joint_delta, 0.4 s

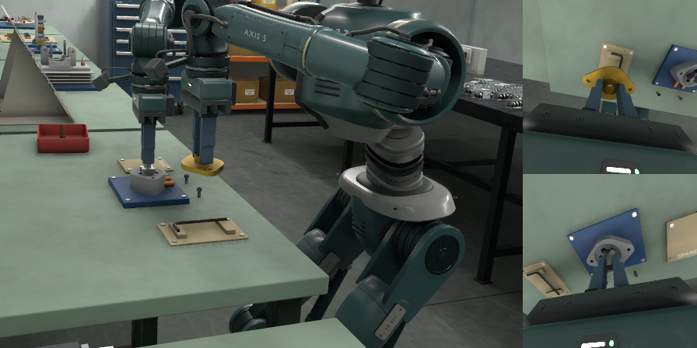R joints 103 15 -103 90 -77 80 -101, 453 -10 74, 0 0 -100, -10 -99 0, 12. L joints 100 51 -87 111 100 -99 60, 419 212 138, 0 1 -100, -1 -100 -1, 25. Torso joints 339. Base. Camera 735 1183 417, -38 -88 -29, -92 38 7

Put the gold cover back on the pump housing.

R492500495501493493501488 L500500500500500500500475 B500500500
